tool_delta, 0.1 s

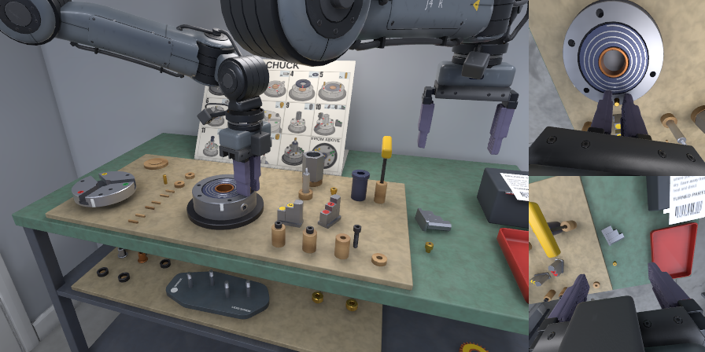R 310 196 528, 0 100 0, 94 0 -34, 94. L -39 307 600, 0 100 0, 62 0 78, 18. Base. Camera 382, -1 43 90, 100 2 0

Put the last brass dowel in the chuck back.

R500500500 L500500490500500500500 B500500500
